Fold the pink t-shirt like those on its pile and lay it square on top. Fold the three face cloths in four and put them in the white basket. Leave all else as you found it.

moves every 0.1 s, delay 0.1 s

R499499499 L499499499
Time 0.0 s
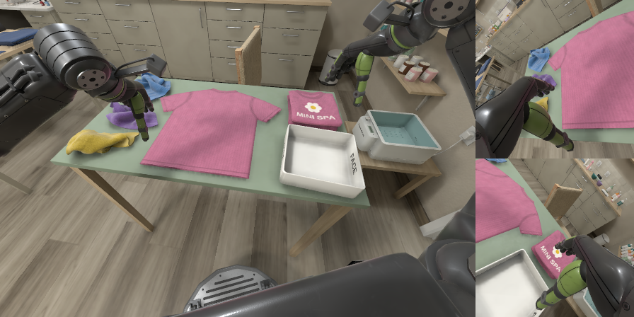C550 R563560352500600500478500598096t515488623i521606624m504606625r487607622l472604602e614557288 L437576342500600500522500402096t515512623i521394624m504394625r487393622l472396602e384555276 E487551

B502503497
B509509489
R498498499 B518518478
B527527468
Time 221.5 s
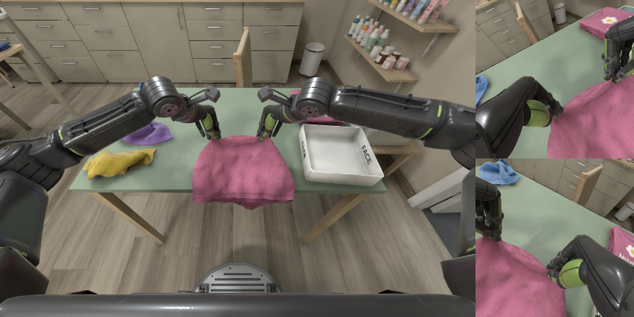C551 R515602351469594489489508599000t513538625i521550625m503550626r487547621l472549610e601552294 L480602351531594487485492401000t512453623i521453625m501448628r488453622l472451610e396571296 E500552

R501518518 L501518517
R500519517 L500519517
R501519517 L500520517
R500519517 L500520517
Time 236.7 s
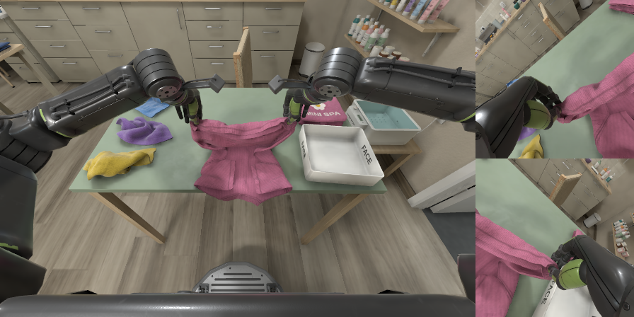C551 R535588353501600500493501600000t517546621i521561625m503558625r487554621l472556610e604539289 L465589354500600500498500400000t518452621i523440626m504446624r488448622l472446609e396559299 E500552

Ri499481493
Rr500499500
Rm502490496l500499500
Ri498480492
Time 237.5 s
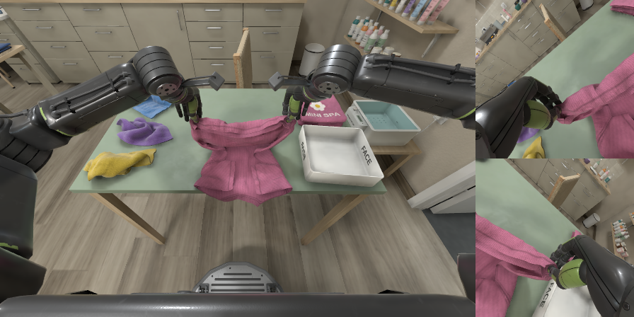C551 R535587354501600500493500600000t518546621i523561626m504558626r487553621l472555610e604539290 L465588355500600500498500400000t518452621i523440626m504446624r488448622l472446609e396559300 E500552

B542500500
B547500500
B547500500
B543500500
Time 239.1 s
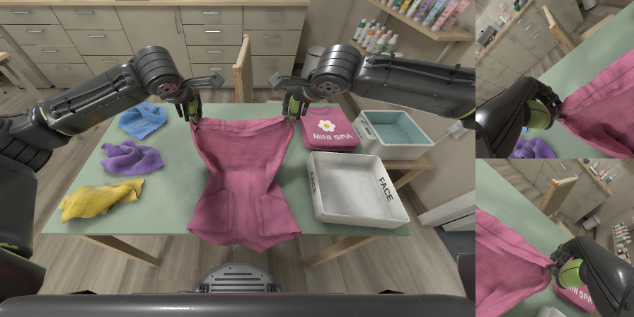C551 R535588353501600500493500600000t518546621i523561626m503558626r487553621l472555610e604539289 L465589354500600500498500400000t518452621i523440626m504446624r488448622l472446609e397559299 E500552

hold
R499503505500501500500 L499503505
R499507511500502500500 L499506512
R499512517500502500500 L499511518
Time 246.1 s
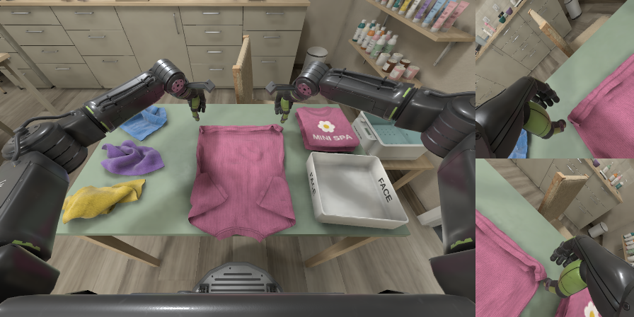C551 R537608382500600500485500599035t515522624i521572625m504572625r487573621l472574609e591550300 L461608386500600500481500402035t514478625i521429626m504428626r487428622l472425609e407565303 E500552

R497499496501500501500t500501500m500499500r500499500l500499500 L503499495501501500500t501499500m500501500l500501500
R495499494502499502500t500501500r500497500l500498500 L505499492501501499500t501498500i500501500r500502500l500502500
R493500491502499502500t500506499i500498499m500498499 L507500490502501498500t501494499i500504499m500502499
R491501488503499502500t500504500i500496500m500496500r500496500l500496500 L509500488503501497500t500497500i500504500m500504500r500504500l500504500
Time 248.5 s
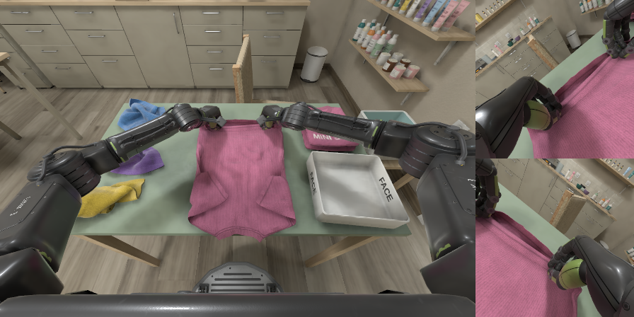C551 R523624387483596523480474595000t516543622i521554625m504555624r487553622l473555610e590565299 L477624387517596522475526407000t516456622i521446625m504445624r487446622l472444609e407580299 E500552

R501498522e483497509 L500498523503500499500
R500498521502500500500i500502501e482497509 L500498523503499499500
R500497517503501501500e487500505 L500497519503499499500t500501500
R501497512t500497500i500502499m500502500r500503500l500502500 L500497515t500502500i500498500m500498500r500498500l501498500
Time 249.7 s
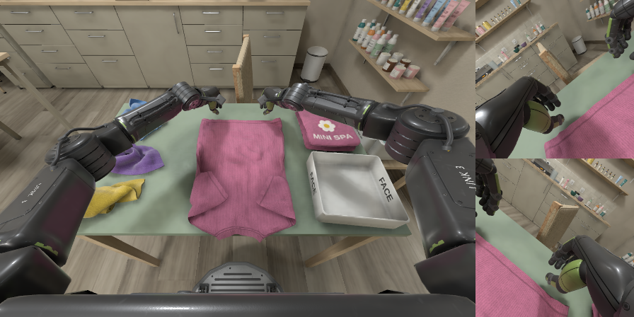C551 R524615401483595528480469593014t514532624i521562625m504562625r487562622l473564610e581559304 L477615402518595527476531408014t515468625i521438626m504439626r487438622l473436609e416574305 E500552

R500494499 L499493499
Lt500501500
L500499499
hold
B501500500
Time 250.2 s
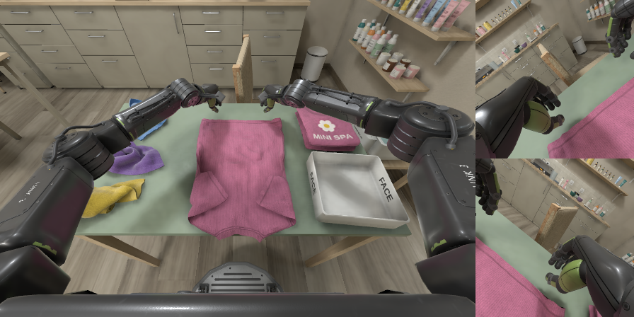C551 R524612402483594528480469593014t514532624i521562625m504562625r487562622l473565610e582558304 L477612402518595527476531408016t515469625i521438626m504438626r487437622l473435609e416573305 E500552

B508500500
B519500500
B527500500
R500503503499500500500 B527500501
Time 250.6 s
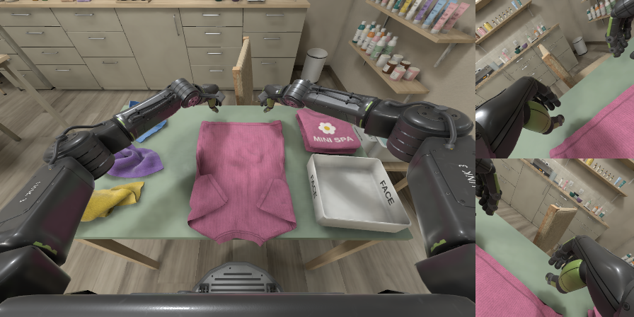C551 R524611402483594528480468593014t514532624i521562625m504562625r487562622l473565610e582558306 L477611403518594527476531408016t515469625i521438626m504438626r487437622l473435609e416573307 E500552

B518500501
hold
hold
hold
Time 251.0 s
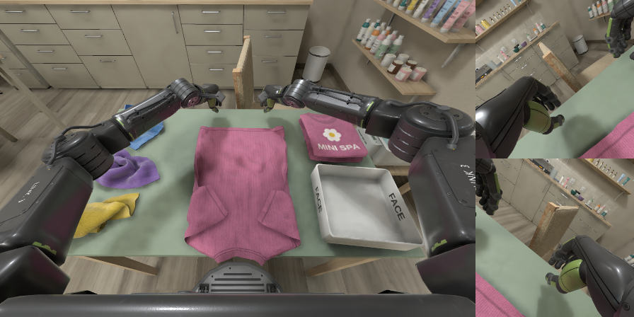C552 R524613400483595527480470593014t514532624i521562625m504562625r487563622l472565610e582557302 L477613401518595526476530408016t515469625i521438626m504438626r487437622l473435609e416572303 E500552

hold
hold
hold
hold
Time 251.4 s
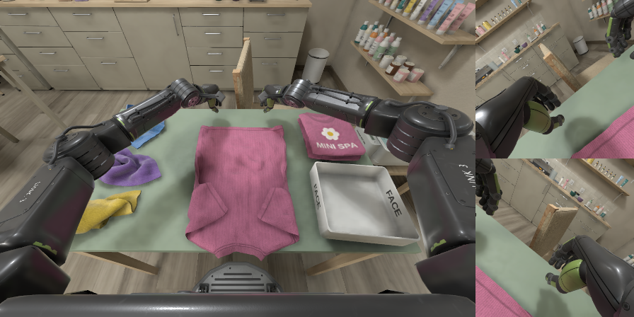C551 R524612402483595527480469593014t514532624i521562625m504562625r487563622l472565610e581558304 L477612403518595527476531408016t515469625i521438626m504438626r487437622l473435609e416573305 E500552

R500497497
hold
hold
R499497493500498499500t501499500m500501500 L499498498500502501500
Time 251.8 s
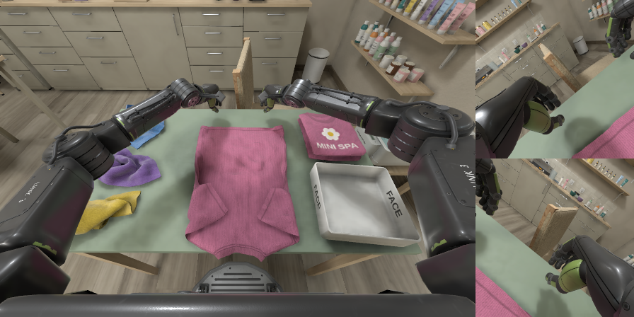C551 R524612401483595527480469593014t514532624i521562625m504562625r487563622l472565610e582558304 L477612402518595527476531408016t515469625i521438626m504438626r487437622l473435609e416573305 E500552

R498493486500495498500i500501500r500501500l500501500 L498496496500504502500t500501500i500499500m500499500l500499500
R498488478499493497500 L496493493501506503500
R497485472499491497500t500498500i500502500m500502500r500502500l500502500 L494491491501509504500i500498500r500499500
R494484464499488496500 L493489490501511505500l500499500
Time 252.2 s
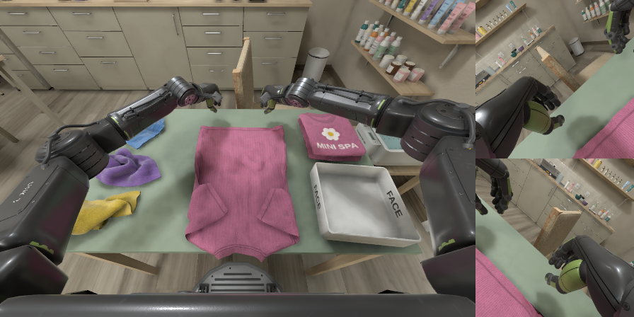C552 R523609395484595525472471591016t515531624i521563625m504563625r487563622l472565610e586555302 L475610400517595526468530410018t515469625i521437626m504437626r487437622l472434609e414572305 E500552

R493483460499485494500t500498500i500502500m500502500r500502500l500502500 L493489489501513505500t500501500i500498500m500499500r500498500l500499500
R492484457498484494500e517479490 L493490489501514506500l500499500e494496499
R491485457498485494500t500498500i500502500m500501500e514480490 L492491489501513506500t500502500m500498500r500498500l500498500e491492498
R489486458498485494500m500501500e510484492 L493492489501513506500i500499500
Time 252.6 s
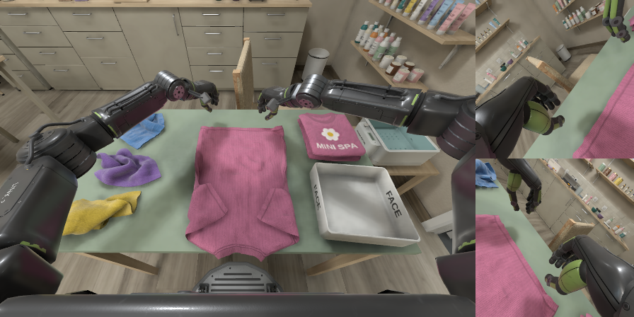C551 R520603378487597521451475583020t515529624i521565625m504565625r487565622l472567610e595549298 L472607397513596525449528419020t515470625i521435626m504436626r487435622l472433609e409569304 E500552

R489489458498485494500t500498500m500502500r500502500l500502500e509487492 L493493489501513506500t500502500i500499500m500498500r500498500l500498500
R489490459499485494500i500501500e509488492 L494493490501514506500
R488493459498485494500t500498500i500502500m500502500e505491495 L494495490501514506500t500502500i500498500m500498500l500499500
R487494459498484494500e503491496 L495496490501514506500l500499500
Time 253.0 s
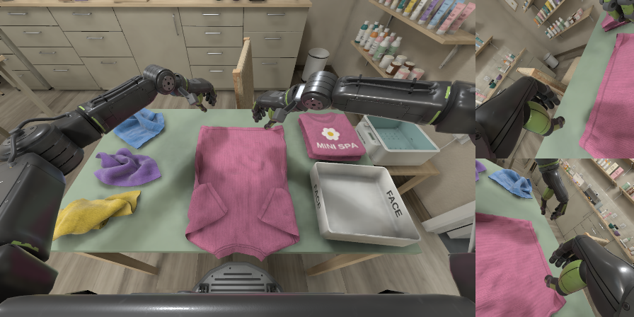C551 R517598362491598518434481572023t515527624i521566625m504566625r487567622l472569610e600542293 L469604393510596524434525429023t515472625i521435626m504434626r487433622l472432609e405565303 E500552

R487496460498485495500r500501500l500501500e502492497 L495497490501513506500r500499500l500499500
R487498460498486496500e501494498 L494497491500513506500
R486500460497486498500t500499500m500501500l500501500e500496499 L495498492500514505500
R484502461497487498500 L496500492500514504500
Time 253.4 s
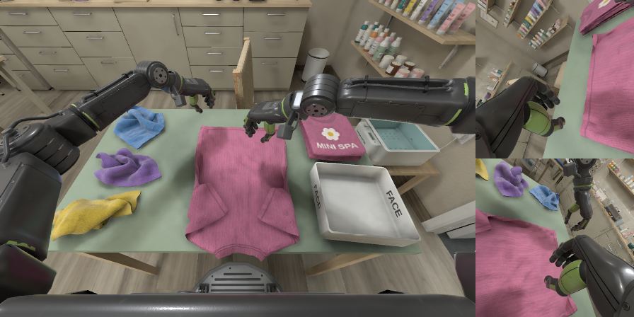C551 R510597342495599513416489554026t515526624i521568625m504568625r487568622l472570610e601539292 L467603389506597524417518447026t514473625i521433626m504433626r487432622l472431609e404565302 E500552

R483503462497487498500i500501500r501501500l500501500 L496501492499514504500
R481504462497486498500 L496502492499514505500
R480505462497487498500t500499500m500501500r500501500l500501500 L496502492499514505500
R479507462497487498500 L496502492499514504500
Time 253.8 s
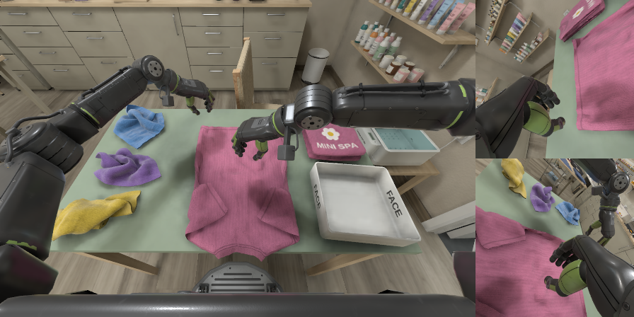C551 R504598328496600509408493538027t515526624i521568625m504568625r488569622l472571610e600538293 L465604386505597522408512464026t514473625i521433626m504433626r487432622l472431609e405565303 E500552

R478508462497487499500i500501500r500501500l500501500e482500512 L497504492498514504500
R476510462497487499500e479501514 L497506492498514504500
R476511463497487498500t500499500r500501500e477502515 L498505493499514504500
R479512468497488498500 L497506494499512504500
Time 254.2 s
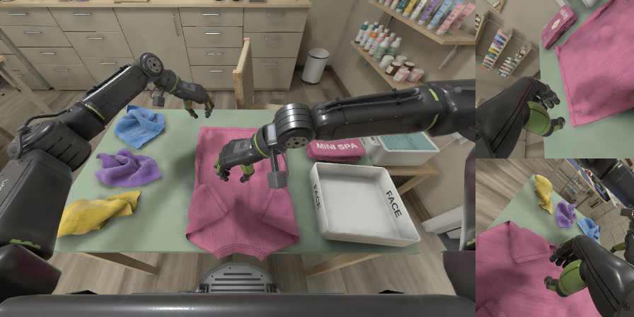C551 R493604309498600503402497517029t515525624i521569625m504569625r488570622l472572610e593539298 L463607382503598519401505487026t514473625i521433626m504433626r487432622l472431609e409565305 E500552

R482510473498490499500 L498505495499510504500
R487507479499493499500 L499503496500508503500
R491505486499495500500 L500502496500505502500
R495503492
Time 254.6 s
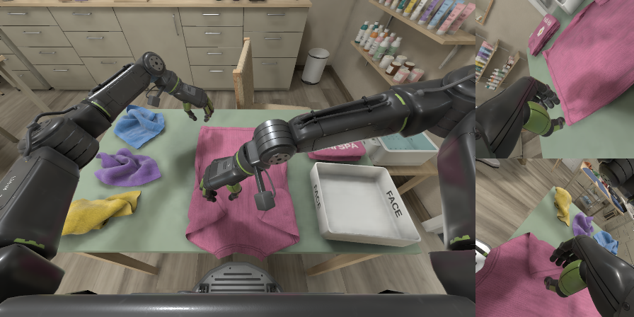C551 R486607300500600501400500505030t514524624i521569625m504569625r487570622l472572610e584540303 L462609381501598518400501500026t514473625i521433626m504433626r487432622l472431609e412564306 E500552

L500500498500501500500
hold
L501499499
hold
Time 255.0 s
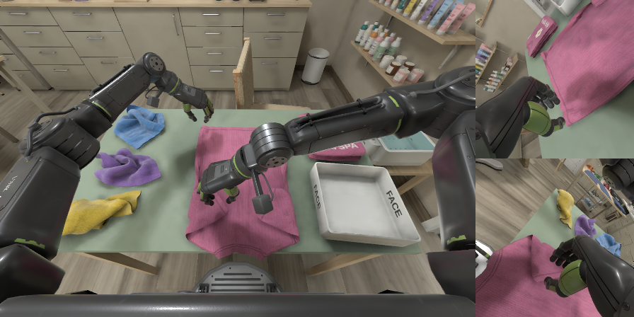C551 R485608298500600500400500502030t514524624i521569625m504569625r487570622l472572610e582541304 L462610381501598518400500503026t514473625i521433626m504433626r487432622l472431609e413565306 E500552

hold
R500509498 L500508500l500499500
R499519497500500499500 L499518502t501501500i500499500m500499500r500499500
R498523497 L499523502499500501500
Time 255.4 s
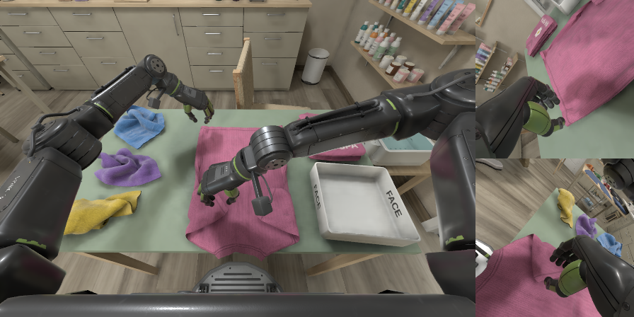C551 R484611298500600500400500502030t514524624i521569625m504569625r487570622l472572610e582542304 L462612381501598518400500503026t515473625i521433626m504433626r487432622l472430609e413565307 E500552

R498522498 L499521502l500499500
R498523497e494514503 L499521502
R499521496501500500500 L499519502
R500512497 L500512500
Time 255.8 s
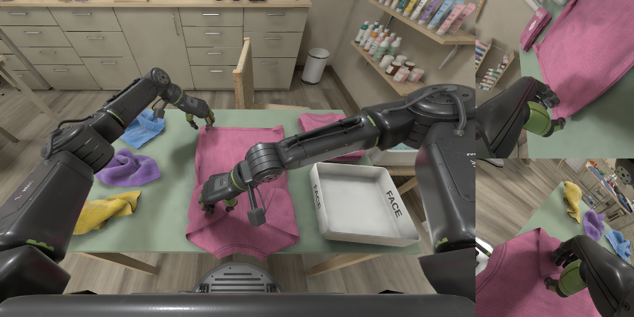C551 R483622297500600500400500502030t514524624i521569625m504569625r487570622l472572610e580549306 L462622382500599517400500503028t515474625i521432626m504432626r487431622l472429609e417569307 E500552

hold
R500499499
R500499499
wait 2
L501498499
hold
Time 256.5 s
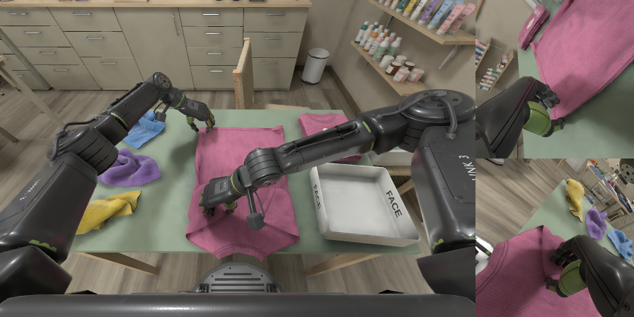C551 R483624297500600500400500502030t514524624i521569625m504569625r487570622l472572610e579552306 L461625383500599517400500502028t515474625i521432626m504432626r487431622l472429609e419571307 E500552

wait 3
R500501499 L501500499
L501501499
R501502499 L500501499
R501502499 L500501499
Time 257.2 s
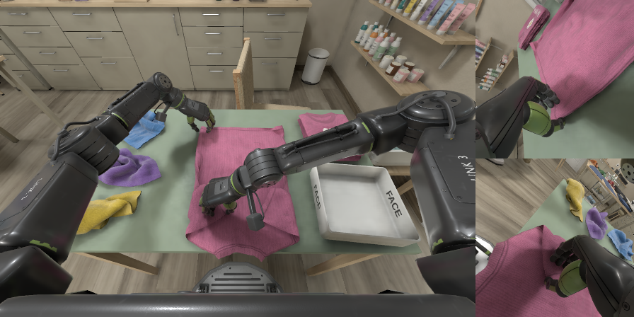C551 R483624297500600500400500502030t514524624i521569625m504569625r487570622l472572610e579552306 L462625383500599517400500502028t515474625i521432626m504432626r487431622l472429609e419571307 E500552

R500502499
R500501499 L501501499
R500501499 L500501499
R501501499 L500501499
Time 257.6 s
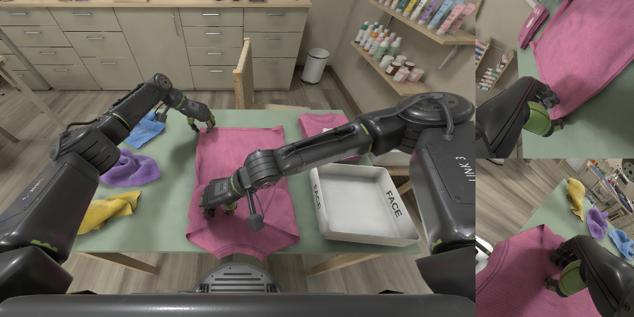C551 R483625297500600500400500502030t514524624i521569625m504569625r487570622l472572610e579553306 L462626383500599517400500503028t515474625i521432626m504432626r487431622l472429609e420571307 E500552

R501501499m500501500
Li500499500
hold
Li500498500
Rt501503500i500498500m500499500r500494500l500495500 L500501499t500498500i500501500m500502500r500502500l500502500
R500501499t501511498i500494499m500497500 L501501499
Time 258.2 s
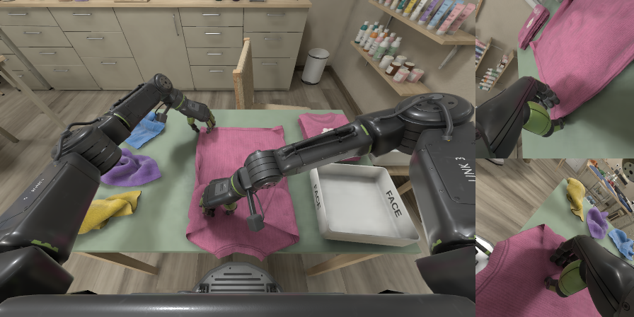C551 R483625297500600500400500502030t514524624i521570625m504570625r487570622l472572610e579553306 L462626383500599517400500502027t515474625i521432625m504432626r487431622l472429609e420571308 E500552

R499501499t502521494i499489497m500495498 Lt500496499i500501500m500501499r500506500l500506500
Rt503530488i499483494m500491497r500497500l500497500 L502501499t500489497i500504499m500503499r500506500l500506500
R499501500t503525490i499485496m500492498r500497500l500497500 Lt500496500i500503501m500504500r500503500l500504500
Rt502515494i500490497m500494499l500497500 L502501499
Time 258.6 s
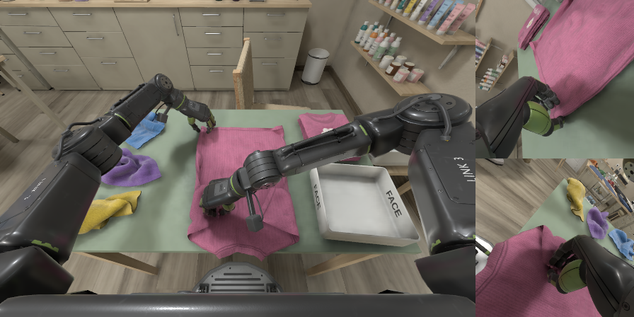C551 R483626297500600500400500502003t516543619i520559623m504564623r487564622l472567610e579553306 L462626383500599517400500502021t515470624i521435625m504434625r487436622l472434609e421571308 E500552

R499500499i500489497m500496500r500497500l500497500 Lt500501501i500502501m500504500r500502500l500502500
R499501499t502514494i500487496m500495499r500496500l500496500 L501502499t500496499i500503499m500502499r500505500l500505500
R499501499t502515493i499486496m500495499l500496500 L502502499t502482494i500509497m500505498r500506500
R499501499t502516492i499485495m500495498r500497500l501496500 Lt503471488i499515495m500508497l501504500
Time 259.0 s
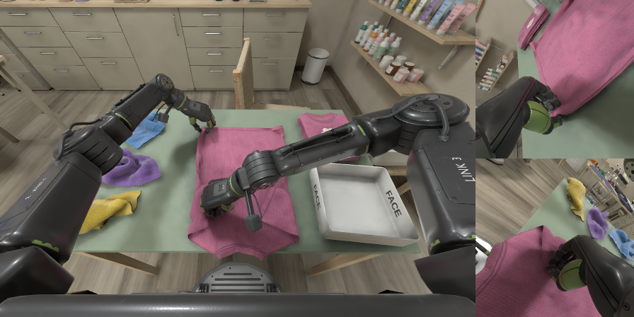C551 R482626297500600500400500502000t517546619i521559624m504559623r487560622l472563610e578554307 L463626383500599517400500503014t515467624i521439625m504439625r487439622l472437609e421571308 E500552

R499501499t502517492i499485495m500495499r500497500 L501501499t503473487i499514495m500508497
R498501499t502518491i499485494l500498500 L501501499i499513495r500501499
Rm501495499r500498500 L502501499t503478488i500515494m501505498r500502500l500502500
R499502499t502519491i499484494m501494498r500498500l500498500 L503501499
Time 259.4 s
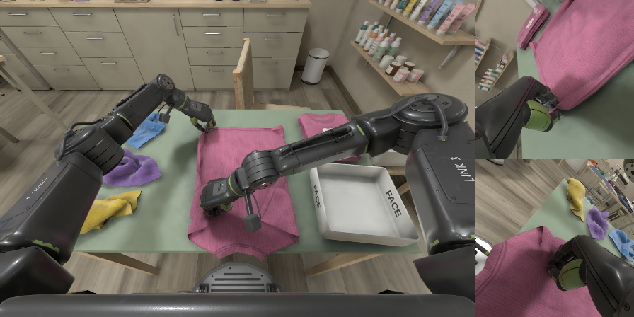C551 R482626297500600500400500502000t517546620i521559624m504557623r487557622l473559610e577554307 L464626383500599517400500502000t516456621i520442624m504444623r487443622l473441609e421571308 E500552

R499501500 Lt503478488m501505498r500502500l500502500
Ri500483494 Lt503477488i499516494m500506498
Rt502520490r500499500l500499500 Ll500501500
Ri499482493m500493497r500499500l500499500 Lr500501500
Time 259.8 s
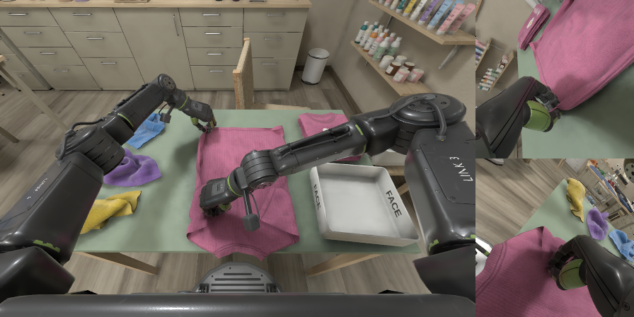C551 R481626297500600500400500502000t517546620i522558625m504557624r487555622l473557610e577554307 L464626383500599517400500502000t516456621i520442624m504445623r487446622l473444609e422571308 E500552

Rt502521489r500498500l500498500 Lt503476488i500517494m500506498l500501500
Lr500501500
Lr500501500l500501500
Lt503475487i500518493m501507497r500502500l500502500
hold
Ri498482493
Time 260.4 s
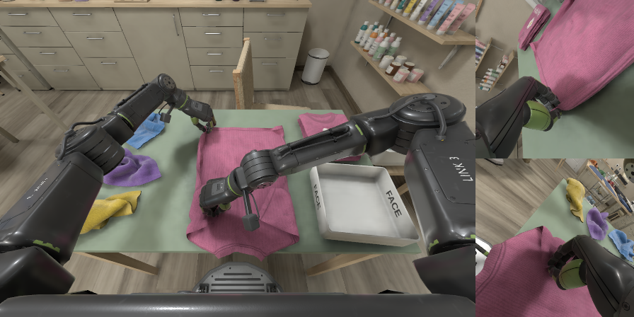C551 R481626297500600500400500502000t517546620i522558625m504556624r487553622l472555610e577554307 L465626383500599517400500502000t517456622i521442625m504445624r487447622l472445609e422571308 E500552

R502499498 L501500498500500501500
R504496498m501493497 L503496498500500503500
R506492499t502522489r500499500l500499500 L506492498501500504500
R507489499 L508488498501500504500t502475487
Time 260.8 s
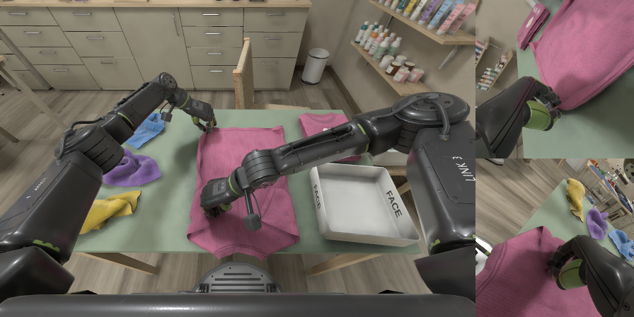C551 R482625297500600500400500502000t517546620i523557625m504556624r487553622l472555610e578553307 L465625383499599517400498502000t518456622i524443625m505446624r487448622l472446609e422571308 E500552

R507488498i497482492m500492497 L507486498500500504500
R506489498 L507486498500500504500
R505491499 L506489499501500503500m500507497
R503495499499500500500t502522488i496481492r500499500 Lt502475487r500501500
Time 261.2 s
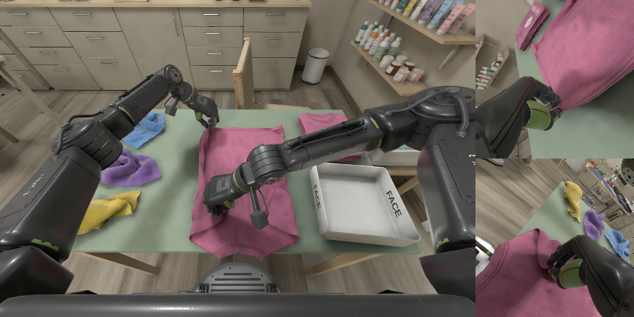C551 R485620297500600500400500502000t517546621i524558626m504556625r487552622l472554610e581550305 L468620383492598518400492502000t518456622i524442625m505446624r487448622l472446609e422568309 E500552

Rl500499500
L500499498t502474487l500501500
Rm501492496
Li495519492
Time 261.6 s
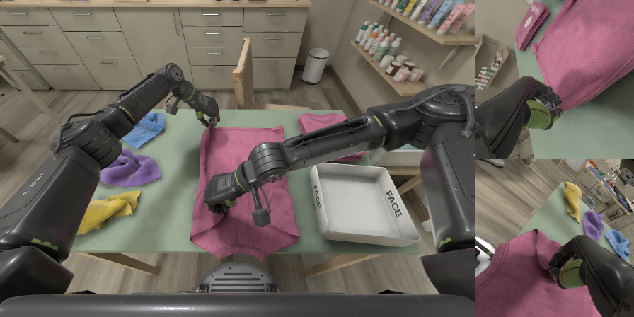C551 R485620296500600499400500503000t515547621i520558626m504556625r487551622l472553610e582549305 L469619383492598518400491502000t518455622i524442626m505446624r487449622l472447609e422567309 E500552

Lm500508497
Lt502474486r500501500
hold
Li501521492l500501500
hold
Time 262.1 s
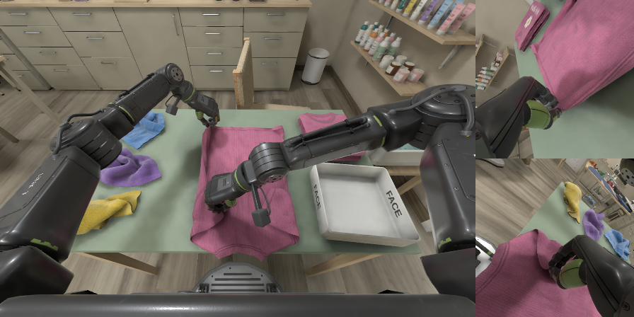C551 R485620296500600499400500503000t515547621i520558626m504556625r487551622l472553610e582549305 L468619383492598518400491502000t516455622i518441626m504447624r487450622l472447609e422567309 E500552

hold
Li504522491
hold
hold
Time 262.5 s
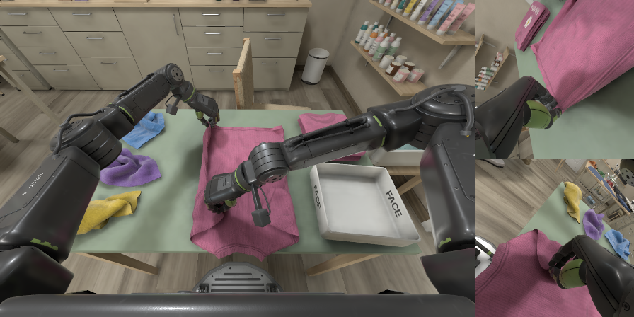C551 R485620296500600499400500502000t515547621i520558626m504556625r487551622l472553610e582549305 L468619383492598518400491502000t517455622i518441626m504447624r487450622l472448609e422567309 E500552

Lt500474486m501507497r500501500
Li494521491l500501500
hold
hold
R501499499 L501498499500500501500
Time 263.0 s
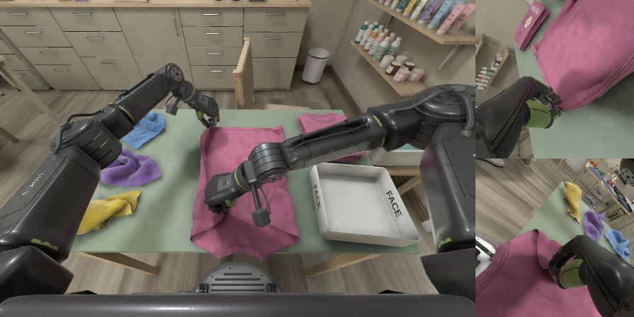C551 R485620296500600499400500502000t515547621i520558626m504556625r487551622l472553610e582549305 L468619383492598518400491502000t519454622i525441626m505449624r487451622l472449609e422567309 E500552

R506498499 L505496499500500503500
R513496499 L511494499500500506500
R518496498 L516494498500500509500
R521497498 L519495498500500510500
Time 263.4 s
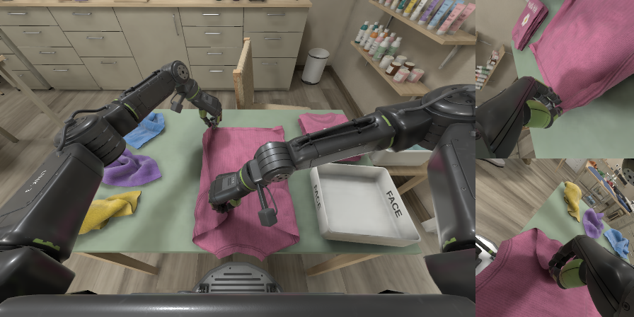C551 R489619296500600500400500503000t515547621i520558626m504556625r487551622l472553610e585548304 L471618383486597518401485502000t519454622i525441626m505449624r487451622l472449609e425566309 E500552

R522498497501499502500 L520497499500500511500
R522499498501500503500 L520499499500500511500
R523502498500500503500 L520503498500500510500
R522505497500500504500e525502482 L519506498500500510500
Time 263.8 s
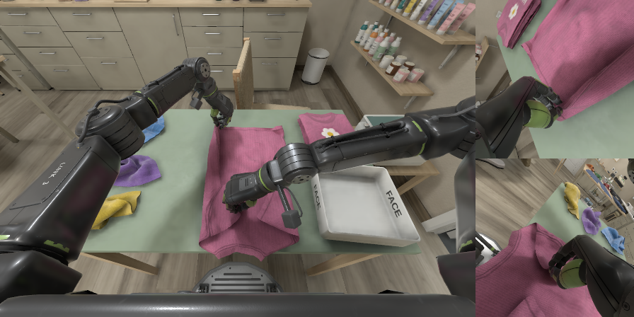C551 R498618296497600501400497502000t515547621i520558626m504556625r487551622l472553610e595548298 L479618383470594517405469502000t519454622i525441626m505449624r487451622l472449609e435562312 E500552

R518506497500500504500 L517508498501500509500
R514505498500500503500 L513506499501500507500
R507503498500500502500 L506503499500500504500
hold
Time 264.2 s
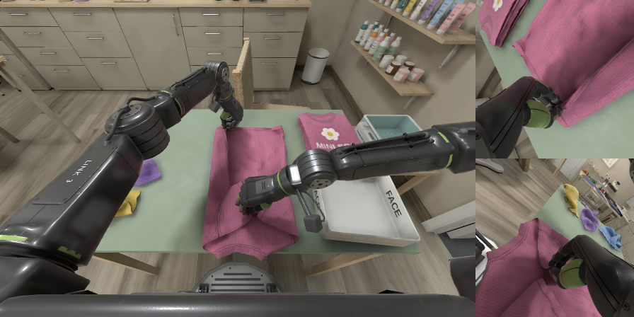C551 R506621295492600501400492502000t515547621i520558626m504556625r487551622l472553610e604549291 L485621383459589518409458502000t519454622i525441626m505449624r487451622l472449609e449561312 E500552

hold
hold
hold
L500499498
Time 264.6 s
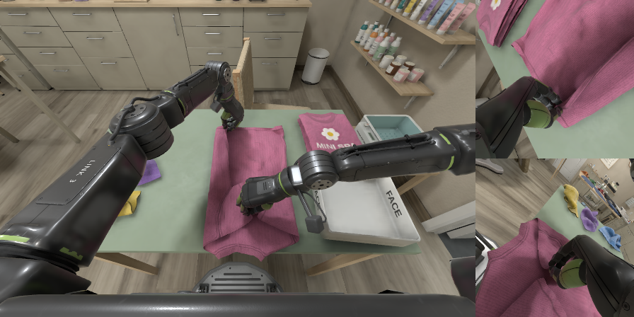C551 R506621295491600501400491502000t515547621i520558626m504556625r487551622l472553610e605549290 L486621383459589518409458502000t519454622i525441626m505449624r487451622l472449609e451561311 E500552

L500500498
hold
hold
L499499498
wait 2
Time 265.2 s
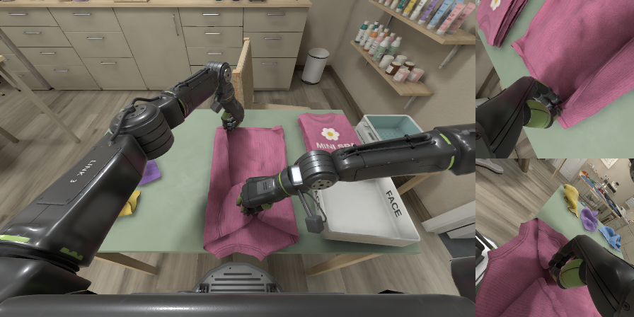C551 R506621295491600501400491502000t515547621i520558626m504556625r487551622l472553610e605549290 L486621382459589518409458502000t519454622i525441626m505449624r487451622l472449609e451561311 E500552

R500501499 L499501498501500497500
R501503499 L500502498501500493500
R501504499 L500503498500500491500
R501504499 L501502498500500492500
